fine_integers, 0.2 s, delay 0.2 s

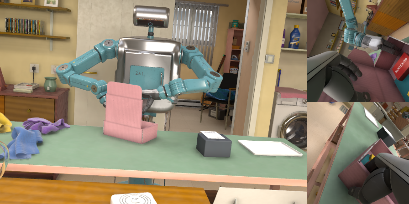R 408 -116 20, 5 -1 -100, 26 97 1, 3, tips 16 36 123, 20 54 125, 5 53 124. L 535 -8 146, 28 -52 -80, 42 82 -39, 39, tips 14 -21 124, 21 -74 125, 4 -75 126. Base. Camera 1995 152 460, -98 -5 -18, -7 99 8
40826,-11575,2007,4064,30615,2,289,1560,3555,12315,1951,5426,12503,531,5262,12399,53477,-779,14558,4909,26149,-6820,3853,1409,-2090,12421,2090,-7403,12525,387,-7483,12558,0,0,0

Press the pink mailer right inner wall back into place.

40837,-11792,2378,3845,30649,-92,0,1892,6440,10974,1912,3325,11432,442,4440,11921,50864,4269,14670,3457,28050,-5737,3957,1419,-1940,12420,2086,-7398,12527,374,-7507,12610,-4,-9,-3
